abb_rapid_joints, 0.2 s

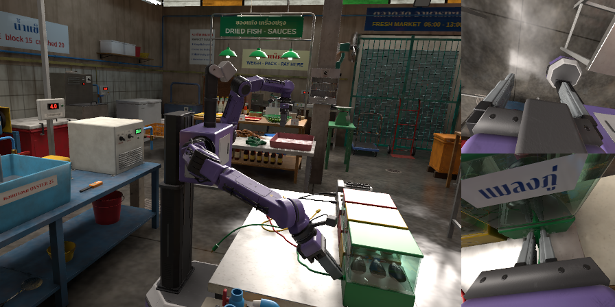R joints 112 68 45 54 122 42 -43, 639 -647 852, 68 -2 -73, -2 -100 0, 13. L joints 167 -14 -51 98 50 -103 -20, 365 459 1112, 0 0 -100, 0 -100 0, 94. Torso joints 630. Base. Camera 536 -1497 1357, -24 95 -22, 97 25 5
T_ROB_R: MoveAbsJ [112.2,67.8,45.4,53.8,121.9,42.2,-42.5], vmax, fine, tool0;
T_ROB_R: g_MoveTo 12.6;
T_ROB_L: MoveAbsJ [167.4,-13.7,-51.5,98.0,50.3,-102.6,-20.1], vmax, fine, tool0;
T_ROB_L: g_MoveTo 94.0;
Set_torso [630.2];
Set_base [0.0,0.0,0.0];

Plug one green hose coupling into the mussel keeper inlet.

T_ROB_R: MoveAbsJ [112.5,68.4,45.3,54.2,121.8,42.7,-42.6], vmax, fine, tool0;
T_ROB_R: g_MoveTo 29.6;
Set_base [-0.1,0.0,0.0];
